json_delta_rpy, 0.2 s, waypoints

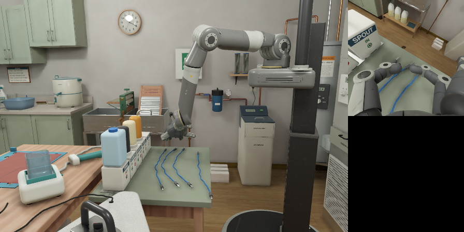R 591 81 822, 49 -62 -61, -70 -70 15, 17, tips 0 -22 158, 30 125 157, 0 19 160, -30 125 157. Camera -16 1428 1276, 40 -89 -21, -92 -40 -2

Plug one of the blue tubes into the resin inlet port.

{"arm": {"position": {"x": 7.1, "y": 6.9, "z": -3.1}, "rotation": {"roll": 2.0, "pitch": 1.5, "yaw": -9.0}, "grip": 0.12, "thumb": {"thumb_x": 0.0, "thumb_y": -0.3, "thumb_z": -0.1}, "index": {"index_x": 0.0, "index_y": -0.2, "index_z": 0.7}, "middle": {"middle_x": 0.0, "middle_y": 0.8, "middle_z": 0.5}, "ring": {"ring_x": 0.0, "ring_y": -0.2, "ring_z": 0.7}}}
